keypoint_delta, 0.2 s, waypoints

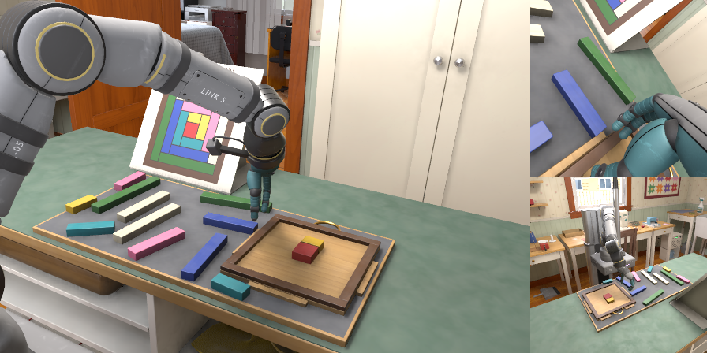R 0 391 754, -5 98 -18, 15 19 97, 43, tips 13 11 104, 18 68 106, 3 67 106. Base. Camera 466, 1 39 92, 100 -4 0

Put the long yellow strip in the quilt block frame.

R414499516527506509495499520t500500500i500500500m500500500 B500500500
